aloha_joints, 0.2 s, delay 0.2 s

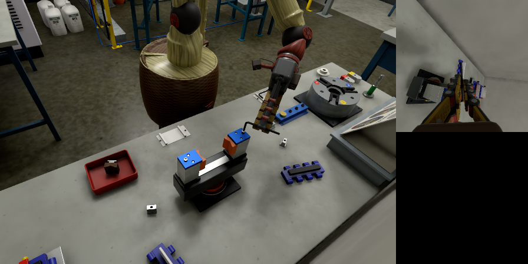R joints 7 -11 55 90 -79 56 35, 558 -287 245, 20 -84 -50, 11 -49 86, 4. Torso joints 207. Camera 684 -769 692, -39 56 -73, 78 63 7
[0.118, -0.195, 0.958, 1.563, -1.376, 0.970, 0.611, 0.03, 0.207]

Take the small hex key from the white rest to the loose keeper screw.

[0.120, -0.191, 0.961, 1.560, -1.380, 0.967, 0.615, 0.00, 0.207]
